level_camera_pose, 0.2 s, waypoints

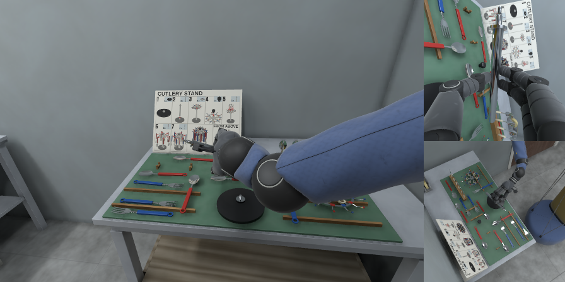R 10 323 579, -12 44 89, 31 -84 45, 11, tips 0 -16 176, 15 17 178, -15 17 178. Base. Camera 504, -2 44 90, 100 5 0
R503581395488544589531416545011t500500500i500500500m500500500 B500500500

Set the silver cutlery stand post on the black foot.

R507579390488531594560426532000t500526486i500478491m500478491
